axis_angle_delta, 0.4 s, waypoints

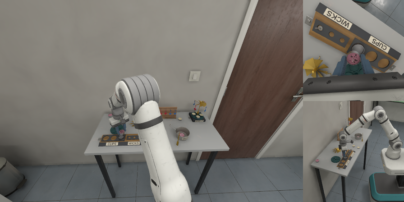R 591 77 55, -1 -1 -100, -24 97 0, 36. Camera 6 114 625, 78 -34 -52, -40 -92 0

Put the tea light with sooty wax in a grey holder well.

position: 0.3 5.5 -1.2; rotation: 0.08 -0.01 1.00 5.9; gripper: 3.5
